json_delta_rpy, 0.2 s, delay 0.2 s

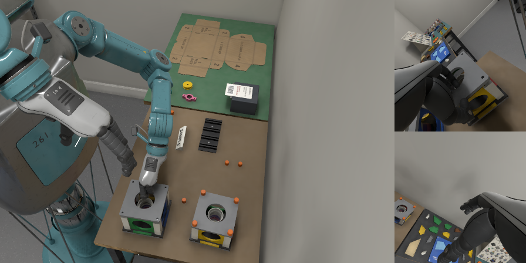R 413 -138 592, 0 0 -100, 100 0 0, 96, tips 15 -12 123, 21 106 124, 4 106 125. L 352 67 110, -1 -1 -100, -21 98 0, 16, tips 18 -25 107, 17 -67 108, 7 -45 63. Base. Camera 663 -356 997, -23 61 -76, 92 39 3

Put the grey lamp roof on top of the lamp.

{"left": {"position": {"x": 0.1, "y": 0.0, "z": -4.8}, "grip": 0.01}}
